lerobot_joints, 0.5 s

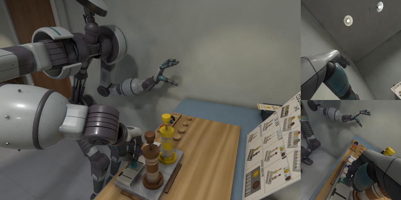R joints 125 76 -113 113 124 -55 -71, 560 -316 107, -1 4 -100, -1 100 4, 0, tips 21 49 152, 33 67 154, 9 66 154. L joints -9 13 17 141 12 21 5, 477 313 249, 100 -1 -2, -2 9 -100, 119, tips 21 14 152, 30 -130 154, 6 -130 154. Torso joints 423. Base. Camera 876 -690 543, -47 79 -40, 87 49 -5
{"right_j1.pos": 125.3, "right_j2.pos": 76.0, "right_j3.pos": -113.1, "right_j4.pos": 112.7, "right_j5.pos": 123.9, "right_j6.pos": -55.5, "right_j7.pos": -70.8, "right_grip.pos": 0, "right_thumb_x.pos": 21.3, "right_thumb_y.pos": 48.8, "right_thumb_z.pos": 152.4, "right_index_x.pos": 33.3, "right_index_y.pos": 66.8, "right_index_z.pos": 154.1, "right_middle_x.pos": 9.1, "right_middle_y.pos": 66.3, "right_middle_z.pos": 154.0, "left_j1.pos": -9.3, "left_j2.pos": 13.4, "left_j3.pos": 17.1, "left_j4.pos": 140.9, "left_j5.pos": 12.1, "left_j6.pos": 21.0, "left_j7.pos": 5.1, "left_grip.pos": 100, "left_thumb_x.pos": 21.4, "left_thumb_y.pos": 13.6, "left_thumb_z.pos": 151.9, "left_index_x.pos": 29.9, "left_index_y.pos": -129.7, "left_index_z.pos": 153.6, "left_middle_x.pos": 5.8, "left_middle_y.pos": -130.2, "left_middle_z.pos": 154.5, "t1.pos": 422.5, "forward.pos": 0.0, "left.pos": 0.0, "turn_left.pos": 0.0}

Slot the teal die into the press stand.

{"right_j1.pos": 124.6, "right_j2.pos": 75.8, "right_j3.pos": -113.1, "right_j4.pos": 112.6, "right_j5.pos": 123.6, "right_j6.pos": -54.9, "right_j7.pos": -71.1, "right_grip.pos": 0, "right_thumb_x.pos": 23.4, "right_thumb_y.pos": 68.7, "right_thumb_z.pos": 145.0, "right_index_x.pos": 31.6, "right_index_y.pos": 57.5, "right_index_z.pos": 150.6, "right_middle_x.pos": 8.0, "right_middle_y.pos": 56.4, "right_middle_z.pos": 149.2, "left_j1.pos": -9.3, "left_j2.pos": 13.4, "left_j3.pos": 17.1, "left_j4.pos": 140.9, "left_j5.pos": 12.1, "left_j6.pos": 21.0, "left_j7.pos": 5.1, "left_grip.pos": 100, "left_thumb_x.pos": 21.4, "left_thumb_y.pos": 13.5, "left_thumb_z.pos": 151.9, "left_index_x.pos": 29.9, "left_index_y.pos": -129.6, "left_index_z.pos": 153.6, "left_middle_x.pos": 5.8, "left_middle_y.pos": -130.1, "left_middle_z.pos": 154.5, "t1.pos": 422.5, "forward.pos": -0.1, "left.pos": -0.1, "turn_left.pos": 0.0}
